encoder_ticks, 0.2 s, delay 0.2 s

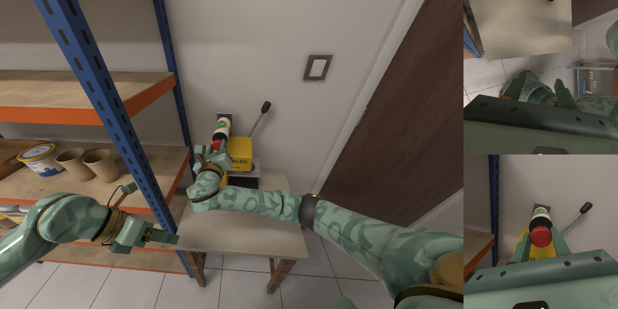R joints 53 19 -64 107 -2 -120 -94, 592 -151 338, 90 -44 1, -39 -79 46, 40. L joints 57 42 -58 120 -120 84 -3, 398 59 227, -6 -62 -78, -66 -56 50, 58. Torso joints 299. Base. Head -22 38. Camera 160 -32 647, 73 -29 -62, -37 -93 0
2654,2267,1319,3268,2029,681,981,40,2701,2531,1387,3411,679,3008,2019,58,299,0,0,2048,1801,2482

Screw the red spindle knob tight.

2554,2210,1440,3263,1876,820,1430,35,2700,2531,1387,3407,681,3007,2015,58,299,0,0,2048,1801,2482
